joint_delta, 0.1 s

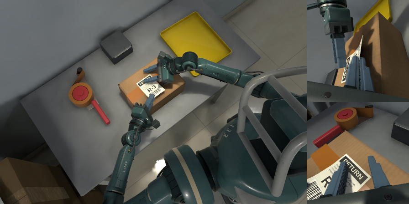R joints 41 4 -54 81 -127 50 -21, 504 159 879, 28 77 -57, 94 -34 0, 38. L joints -17 56 -18 122 -74 10 -133, 402 177 880, 68 -69 -24, -43 -12 -90, 0. Torso joints 395. Base. Camera 63 301 1906, 29 -11 -95, -38 -93 -1

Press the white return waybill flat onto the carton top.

R490500495483505481481500 L500500500499500500500504 B500500500
